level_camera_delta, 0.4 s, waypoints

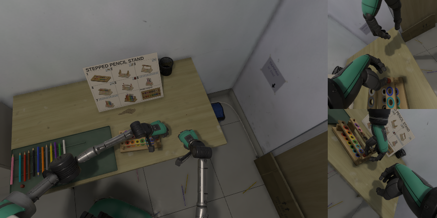R 114 1036 313, 10 99 7, -50 -1 87, 24, tips 15 27 124, 21 66 125, 4 66 126, -13 67 122, -28 69 110. L -13 1089 368, -1 100 0, -89 0 -46, 18, tips 14 -31 123, 24 -64 125, 7 -65 125, -10 -41 65, -22 -39 60. Base. Camera 1937, 1 90 44, 100 -1 0

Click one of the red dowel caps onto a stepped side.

R501501502500500500501t500500500i500500500r500499500l500500500 L483506492500500499503t501503502i500500500r500500499l500500500 B500500500
